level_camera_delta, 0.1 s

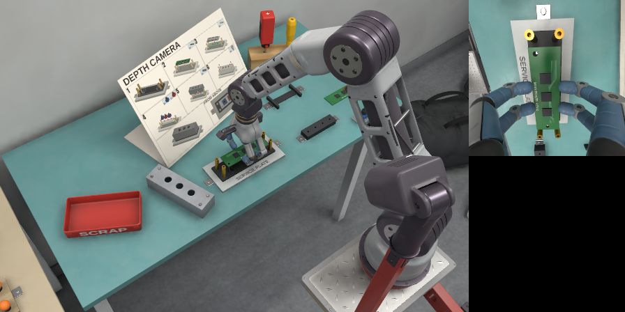R 31 1099 878, -1 100 1, -57 -1 82, 36, tips 18 -27 131, 18 25 130, -18 25 130, -18 -26 131. Camera 1150, 0 79 62, 100 0 0

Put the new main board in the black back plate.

R499502500500500500485t500502499i500497499m500496499r500504498
